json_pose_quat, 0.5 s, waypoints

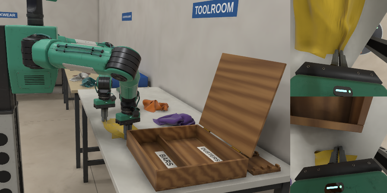R 458 -213 863, 0 1 -100, -94 -34 0, 6. L 384 57 864, 0 -1 -100, -98 -21 0, 4. Base. Camera 175 -1433 1378, 28 93 -24, 96 -28 4
{"right": {"position": [0.458, -0.213, 0.863], "rotation": [0.003, -0.818, 0.575, 0.001], "gripper": 0.006}, "left": {"position": [0.384, 0.057, 0.864], "rotation": [0.004, 0.779, -0.627, 0.003], "gripper": 0.004}, "base": [0.000, 0.000, 0.000]}

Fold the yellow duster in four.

{"right": {"position": [0.460, -0.213, 0.860], "rotation": [0.002, -0.818, 0.575, 0.000], "gripper": 0.007}, "left": {"position": [0.386, 0.058, 0.861], "rotation": [0.003, 0.780, -0.626, 0.003], "gripper": 0.006}}
